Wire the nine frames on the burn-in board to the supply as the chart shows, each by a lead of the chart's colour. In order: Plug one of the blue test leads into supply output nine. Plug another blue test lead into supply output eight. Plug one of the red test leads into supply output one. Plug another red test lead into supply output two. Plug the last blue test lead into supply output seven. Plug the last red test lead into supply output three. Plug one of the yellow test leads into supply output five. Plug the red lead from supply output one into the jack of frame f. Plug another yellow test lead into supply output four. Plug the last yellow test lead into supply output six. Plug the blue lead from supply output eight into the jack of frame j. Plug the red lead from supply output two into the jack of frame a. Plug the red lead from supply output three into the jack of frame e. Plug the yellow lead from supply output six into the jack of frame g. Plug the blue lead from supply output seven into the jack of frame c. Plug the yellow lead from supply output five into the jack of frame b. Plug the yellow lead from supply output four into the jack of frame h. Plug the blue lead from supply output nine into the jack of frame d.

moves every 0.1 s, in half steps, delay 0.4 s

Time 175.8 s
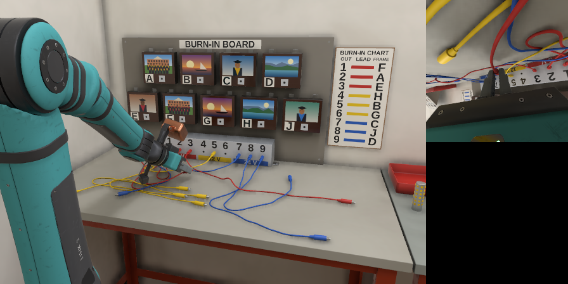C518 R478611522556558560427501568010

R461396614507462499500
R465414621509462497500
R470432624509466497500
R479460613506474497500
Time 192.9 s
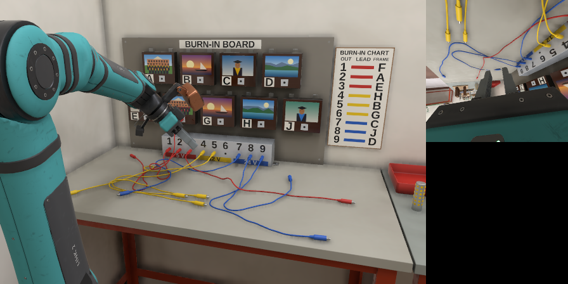C518 R486587501566574514480499598024

R506570469497530500500
R503554480
R500536489
R499520496
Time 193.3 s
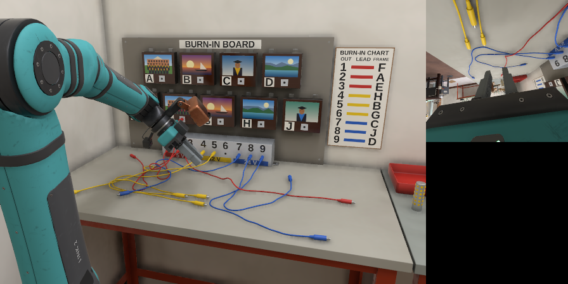C518 R490596489569571490516499599024

R499510499500502500500
hold
hold
hold
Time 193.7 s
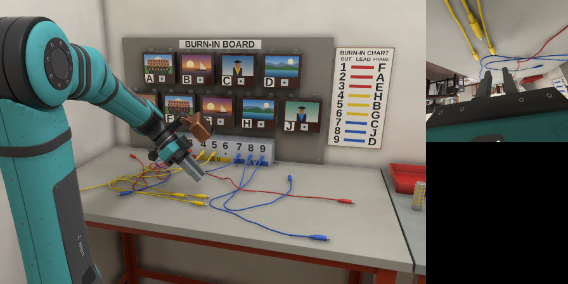C518 R491605485568571480529499596024

hold
R500508497
R500520497
R500542497
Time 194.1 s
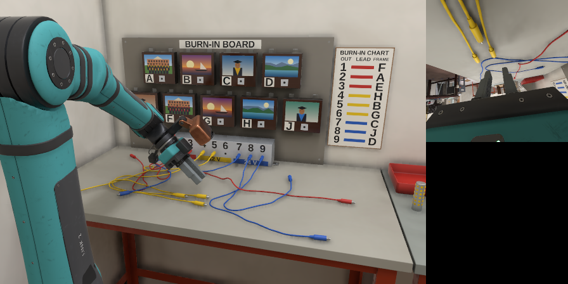C518 R491607485567571479530500596024

R500556497499500499500
R500558497
R500550497
R499532496
R499516499
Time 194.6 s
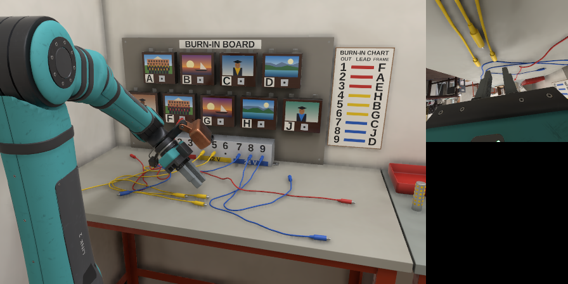C518 R491611485567571479530500595024

R499506499
hold
hold
R500498497500500500476
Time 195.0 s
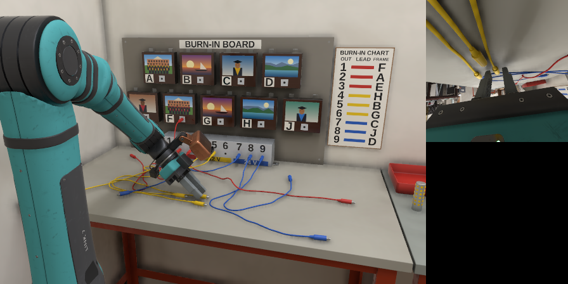C518 R491618485568570479530500595024

hold
hold
hold
hold
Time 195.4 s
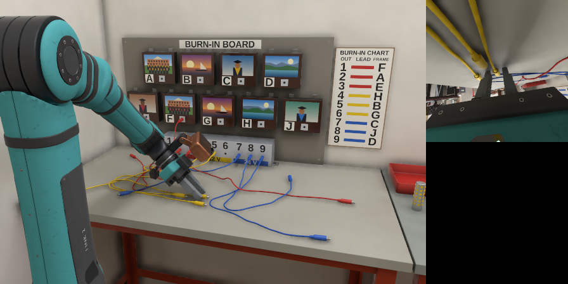C518 R491619485568570479530500595024

hold
R500484500
R504464501500498500500
R514434511501484501500
R524414521500468503500
R531408537503452506500
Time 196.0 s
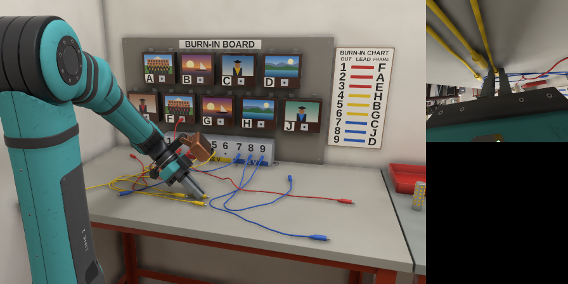C518 R491619485568570479530500595010

R536416548501440507500
R538428564501434510500
R539442574501432513500
R537454584498430513500
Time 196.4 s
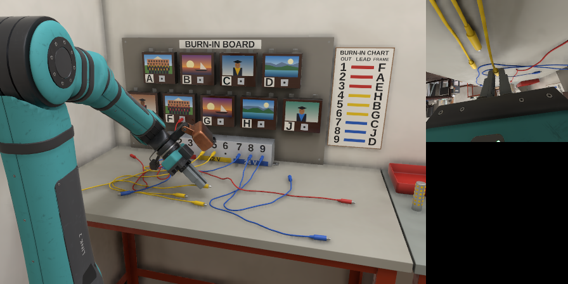C518 R493610487569571485521501598010

R536464591500430511500
R532472595500430506500
R529480598501430501500
R526484601503430497500
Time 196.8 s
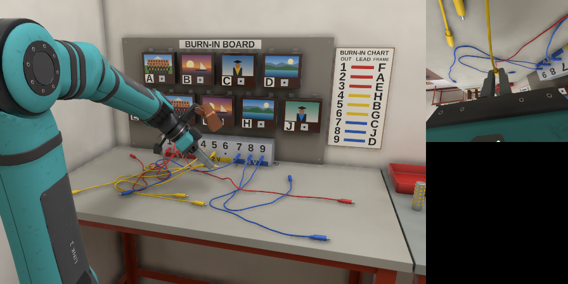C518 R499599497565576508486501599010

R523488601506430494500
R517494601510430493500
R515498598513432490500
R508504591514436492500
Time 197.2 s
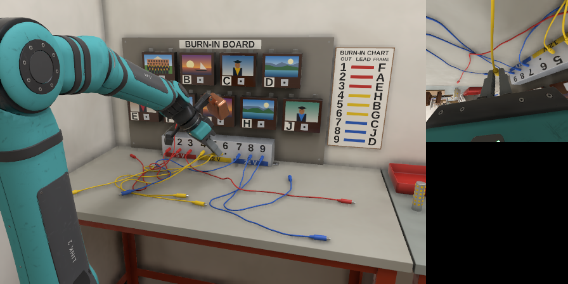C518 R504595512555578530451501587010

R503510583513440493500
R498518572511448494500
R497524562509454497500
R495534555506464497500
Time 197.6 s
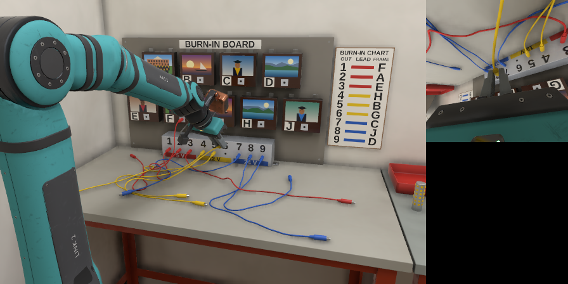C518 R507594528542575552422501563010

R499536548504474499500
R501536538501484499500
R503528528
R501518518500496500500
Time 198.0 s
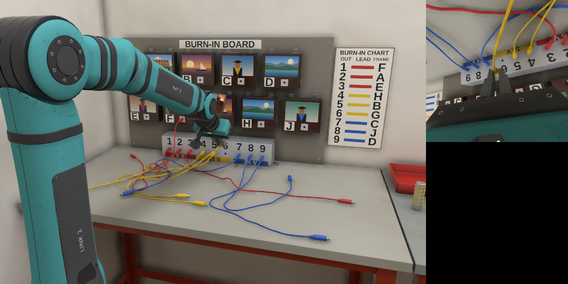C518 R506597539527571565408500538010

hold
hold
hold
hold
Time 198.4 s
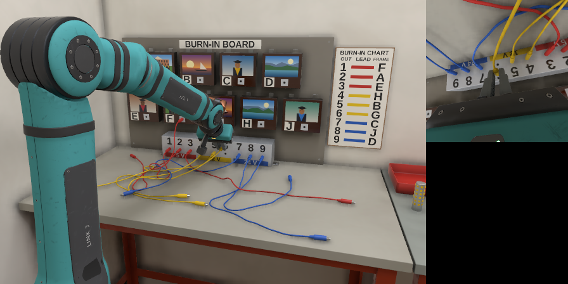C518 R507603545522570568405501530010

R500506500
R501514501
R501528504
R503536509
R503536511
R504528513
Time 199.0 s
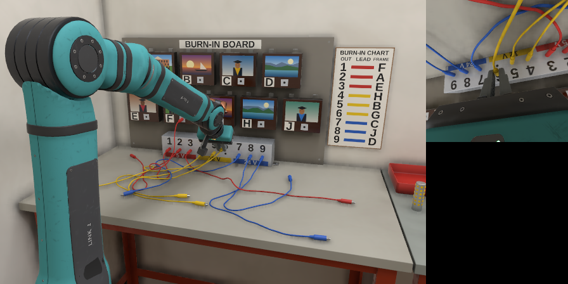C518 R507604546521570568404501529010

R504518513501500501500
R504508513
R504504513
R503500514
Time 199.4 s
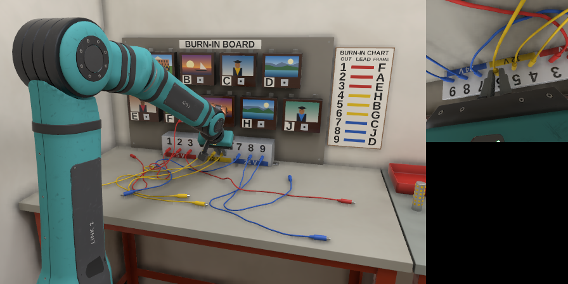C518 R507609548521570568404500529010

R504498516
R504496516
R505496520
R505496523
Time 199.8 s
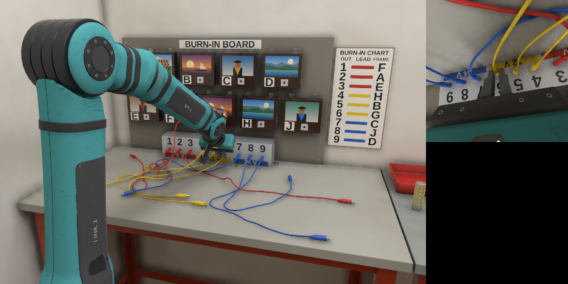C518 R508612550521570568404500529010

R505496523
hold
hold
hold
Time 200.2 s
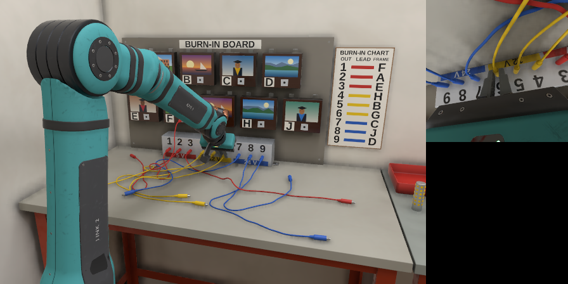C518 R509612552521570568404500529010

R500496506504500499500
R497496497
hold
R496496496
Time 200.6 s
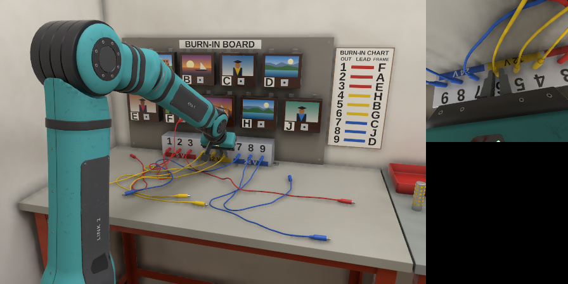C518 R509612553520571567404500529010

R497496497
hold
hold
R497496497500500500513
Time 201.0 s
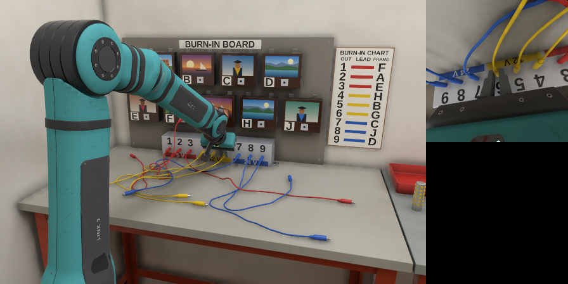C518 R509612553521570568404500529010

hold
hold
hold
R499494493
R496484484
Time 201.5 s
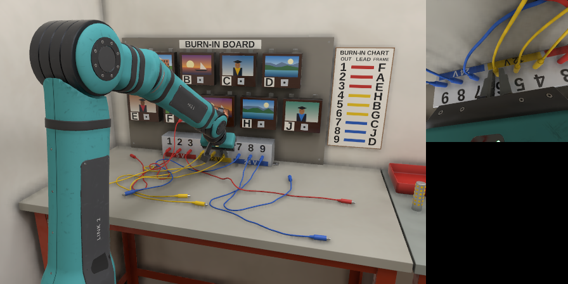C518 R509612553521570568404500530021

R493464465
R491440442
R497422422
R508414408
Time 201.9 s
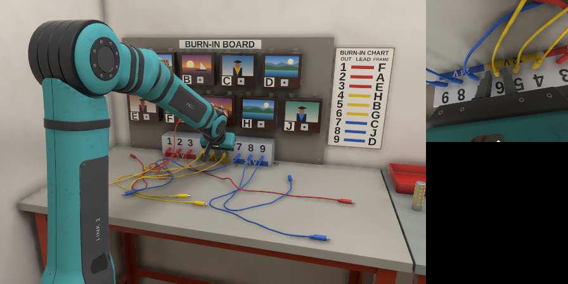C518 R509611553521570568404500530023

R535422410
R569438419
R598458432
R618476443
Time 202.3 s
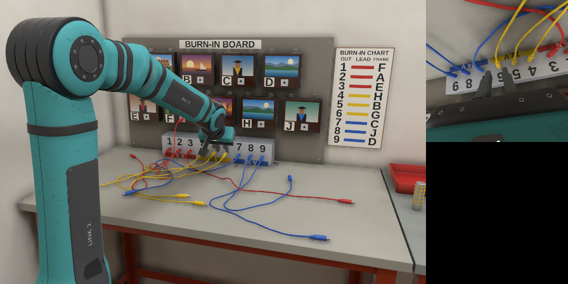C518 R508603544521570568404500530023

R626486449
R628494450501498499500
R628502450501492499500
R625514453501480499500
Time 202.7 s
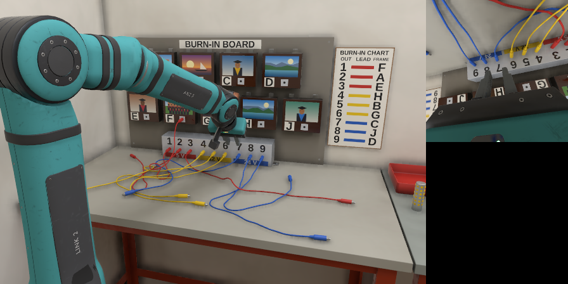C518 R518594532521570568404500529023

R619524456501472499500
R614540462501472499500
R598548469501478499500
R575554477
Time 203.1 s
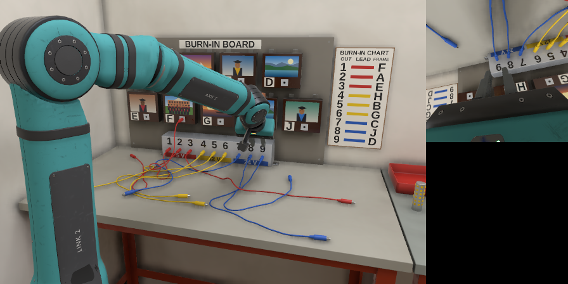C518 R538593524519570569404500527023

R550550485500494500500
R527540490
R511526494
R503516497
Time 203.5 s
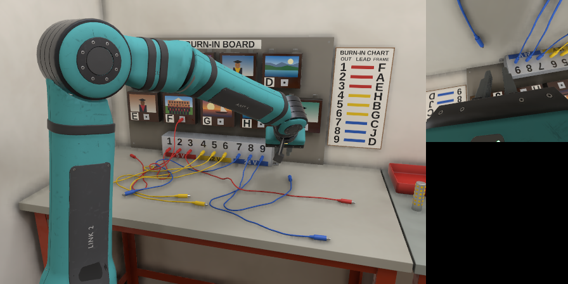C518 R556599518509569571401500513023

hold
hold
hold
hold
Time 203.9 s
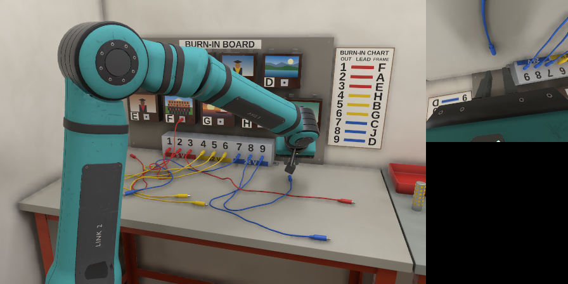C518 R561606516508569572401500511023

hold
hold
hold
R494496500
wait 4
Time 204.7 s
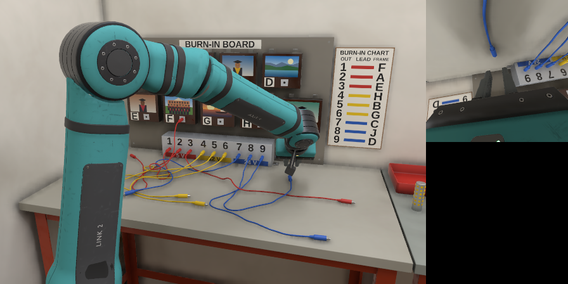C518 R561607516508570571401500512023

R499506499503500500500
R499514499507500499500
R499524499514500497500
R499530499520500497500
R497536497523500497500
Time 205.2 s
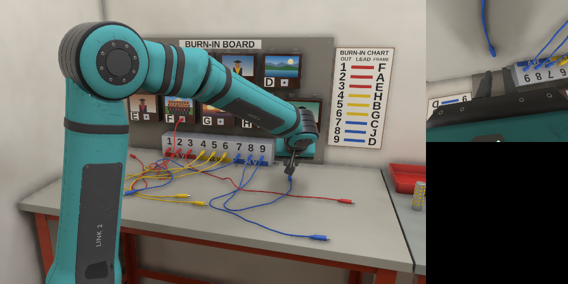C518 R561607516508570571401500512023

R499542496523500497500
R497542497517500497500
R499536499
R497526500
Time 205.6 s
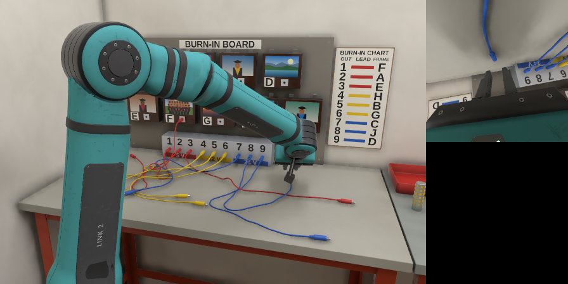C518 R561611516509564576401500511023

R497514500
hold
hold
hold
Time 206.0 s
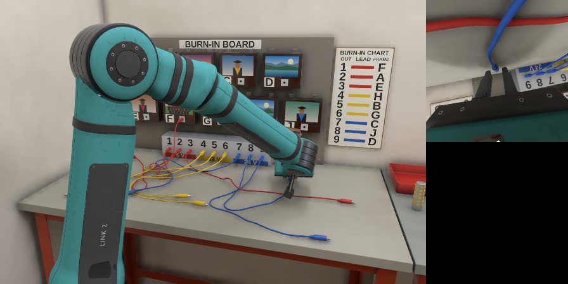C518 R561617516509557582401500511023

R497500500500498500476
hold
R496500499
hold
hold
